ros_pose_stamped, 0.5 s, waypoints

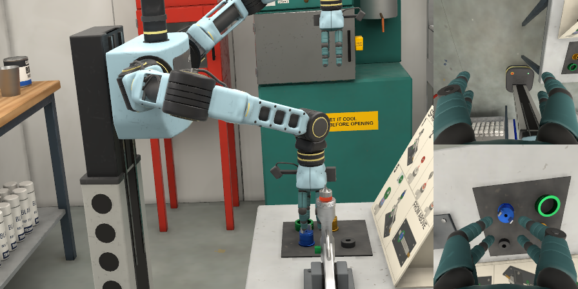R 456 -281 65, 0 0 -100, 3 100 0, 40, tips 18 -28 131, 19 28 131, -19 28 131, -19 -28 131. L 496 223 344, 0 0 -100, 0 -100 0, 112, tips 19 66 131, 19 -66 131, -19 -66 131, -19 66 131. Base. Camera 552 -1808 693, -19 94 -28, 98 17 -7
right_pose: {position: {x: 0.4561, y: -0.2808, z: 0.0652}, orientation: {x: 0.017, y: 1.000, z: 0.000, w: 0.000}}
right_gripper: {position: 0.0400}
right_thumb: {thumb_x: 0.0184, thumb_y: -0.0284, thumb_z: 0.1314}
right_index: {index_x: 0.0186, index_y: 0.0279, index_z: 0.1308}
right_middle: {middle_x: -0.0186, middle_y: 0.0283, middle_z: 0.1309}
right_ring: {ring_x: -0.0186, ring_y: -0.0281, ring_z: 0.1310}
left_pose: {position: {x: 0.4958, y: 0.2231, z: 0.3438}, orientation: {x: 1.000, y: 0.000, z: -0.001, w: 0.000}}
left_gripper: {position: 0.1117}
left_thumb: {thumb_x: 0.0186, thumb_y: 0.0661, thumb_z: 0.1310}
left_index: {index_x: 0.0186, index_y: -0.0661, index_z: 0.1310}
left_middle: {middle_x: -0.0186, middle_y: -0.0661, middle_z: 0.1310}
left_ring: {ring_x: -0.0186, ring_y: 0.0661, ring_z: 0.1310}
base: {forward: 0.0000, left: 0.0000, turn_left: 0.000}

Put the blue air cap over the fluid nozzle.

right_pose: {position: {x: 0.4569, y: -0.2785, z: 0.0549}, orientation: {x: -0.034, y: 0.999, z: 0.000, w: -0.001}}
right_middle: {middle_x: -0.0186, middle_y: 0.0284, middle_z: 0.1309}
right_ring: {ring_x: -0.0186, ring_y: -0.0281, ring_z: 0.1309}
left_pose: {position: {x: 0.4960, y: 0.2233, z: 0.3437}, orientation: {x: 1.000, y: 0.000, z: 0.000, w: 0.000}}
